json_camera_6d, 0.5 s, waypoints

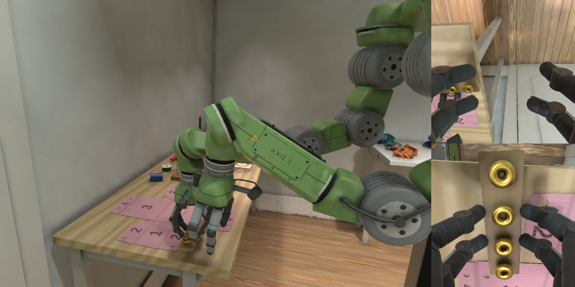R -66 247 779, -1 97 25, -98 -5 17, 34, tips 18 -25 146, 18 25 146, -18 25 146, -18 -25 146. L -12 193 597, -12 92 36, -33 31 -89, 63, tips 18 45 146, 18 -34 135, -18 -34 135, -18 34 135. Base. Camera 487, 2 -97 -25
{"right": {"position": [-0.066, 0.247, 0.779], "rotation": [-0.176, 0.245, -0.954, -0.984, -0.052, 0.168], "gripper": 0.034, "thumb": [0.018, -0.025, 0.146], "index": [0.018, 0.025, 0.146], "middle": [-0.018, 0.025, 0.146], "ring": [-0.018, -0.025, 0.146]}, "left": {"position": [-0.012, 0.193, 0.597], "rotation": [0.938, 0.225, -0.266, -0.327, 0.307, -0.894], "gripper": 0.063, "thumb": [0.018, 0.045, 0.146], "index": [0.018, -0.034, 0.135], "middle": [-0.018, -0.034, 0.135], "ring": [-0.018, 0.034, 0.135]}, "base": [0.000, 0.000, 0.000]}

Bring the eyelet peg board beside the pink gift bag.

{"right": {"position": [-0.069, 0.290, 0.789], "rotation": [-0.175, 0.241, -0.955, -0.984, -0.062, 0.165], "gripper": 0.019, "thumb": [0.018, -0.012, 0.142], "index": [0.018, 0.007, 0.140], "middle": [-0.018, 0.007, 0.140], "ring": [-0.018, -0.007, 0.139]}, "left": {"position": [-0.007, 0.217, 0.619], "rotation": [0.977, 0.078, -0.198, -0.213, 0.383, -0.899], "gripper": 0.030, "thumb": [0.018, 0.026, 0.131], "index": [0.018, -0.020, 0.131], "middle": [-0.018, -0.020, 0.131], "ring": [-0.018, 0.020, 0.131]}, "base": [0.000, 0.000, 0.000]}
